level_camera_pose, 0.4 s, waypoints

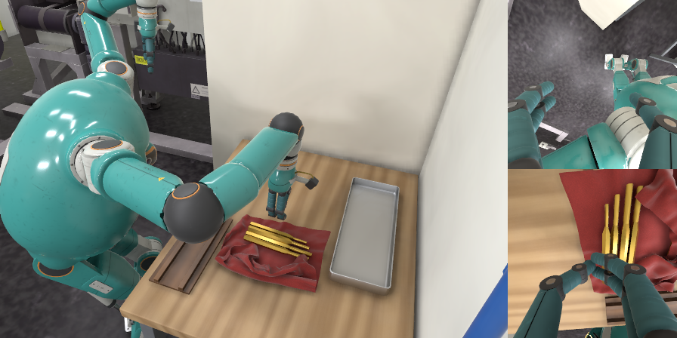R 71 645 683, 0 100 0, -40 0 -92, 0, tips 0 -4 145, 12 6 146, -12 6 146. L -344 482 1231, -9 99 -3, 25 -1 -97, 106, tips 0 62 145, 12 -61 146, -12 -61 146. Base. Camera 1583, 1 60 80, 100 -1 0
R518661421500600500460500408000t500500500i500500500m500500500 L414620558491599497525499403106t500500500i500500500m500500500 B500500500

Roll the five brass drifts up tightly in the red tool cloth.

R523661434500600500460500408000t500502499i500499499m500499499 L414621558491599497525499403107t500501500i500501500
